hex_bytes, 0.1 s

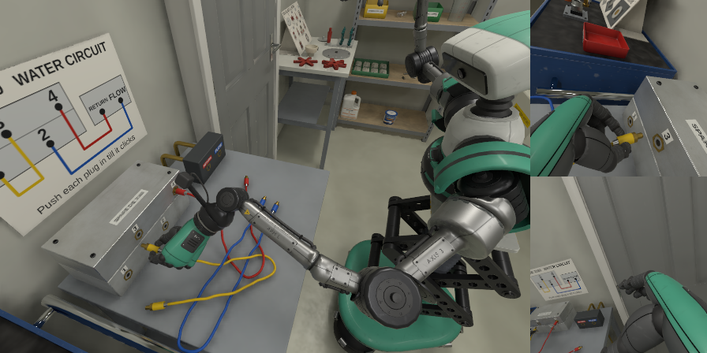R 288 132 930, -55 52 -65, -82 -18 55, 96, tips 15 -12 123, 21 106 124, 4 106 125, -13 107 122, -28 104 102. L -250 515 315, -74 60 30, 27 -14 95, 2, tips 17 -35 124, 16 -59 125, 7 -45 62, -10 -43 56, -22 -42 51. Base. Camera 603, -1 68 73, 100 1 0

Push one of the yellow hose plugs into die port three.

80080080080080080000080080080080080080080080080080080080080080080082A8308077C27FC81BFFF800800800800800800800800800800800800800800800800800800
